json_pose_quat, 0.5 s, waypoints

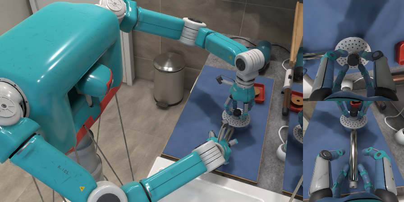R 508 93 49, 9 77 -64, 64 -53 -55, 46, tips 0 -36 123, 35 0 123, 0 24 125, -24 0 125. L 531 257 75, 0 0 -100, -52 85 0, 38, tips 0 26 123, 26 0 123, 0 -26 123, -26 0 123. Base. Camera 544 -600 832, -28 70 -66, 93 36 -2
{"right": {"position": [0.508, 0.093, 0.049], "rotation": [0.384, -0.855, -0.293, -0.186], "gripper": 0.046, "thumb": [0.000, -0.036, 0.123], "index": [0.035, 0.000, 0.123], "middle": [0.000, 0.024, 0.125], "ring": [-0.024, 0.000, 0.125]}, "left": {"position": [0.531, 0.257, 0.075], "rotation": [0.001, -0.271, 0.963, -0.001], "gripper": 0.038, "thumb": [0.000, 0.026, 0.123], "index": [0.026, 0.000, 0.123], "middle": [0.000, -0.026, 0.123], "ring": [-0.026, 0.000, 0.123]}, "base": [0.000, 0.000, 0.000]}

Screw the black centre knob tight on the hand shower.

{"right": {"gripper": 0.032, "index": [0.036, 0.000, 0.124], "middle": [0.000, 0.016, 0.123], "ring": [-0.016, 0.000, 0.123]}, "left": {"position": [0.530, 0.255, 0.074], "rotation": [0.001, -0.269, 0.963, -0.001], "gripper": 0.009, "thumb": [0.000, 0.016, 0.123], "index": [0.017, 0.000, 0.123], "middle": [0.000, -0.018, 0.122], "ring": [-0.016, 0.000, 0.123]}}
